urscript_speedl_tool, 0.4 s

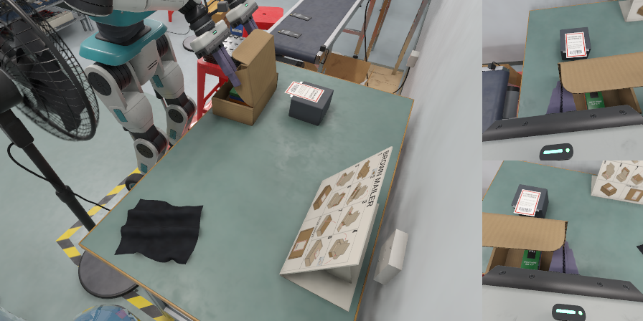R -12 519 775, 51 82 -26, -46 1 -89, 2. L 78 518 961, 52 82 -23, -41 0 -91, 2. Base. Camera 1390, 0 75 66, 100 0 0

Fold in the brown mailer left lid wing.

speedl(in_tool([-0.057, -0.001, 0.010, -0.03, 0.58, 0.10]), a=5) # right
rq_move(254) # right
speedl(in_tool([-0.057, 0.000, 0.010, 0.01, 0.58, -0.12]), a=5) # left
rq_move(255) # left
set_base([0.000, 0.000, 0.000])
